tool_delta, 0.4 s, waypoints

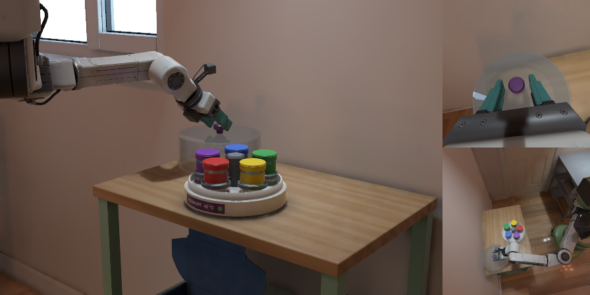R -8 351 1592, 53 64 56, 73 -1 -68, 52. Camera 469, 0 25 97, 100 0 0

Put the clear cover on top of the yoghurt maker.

R500501504500500500470
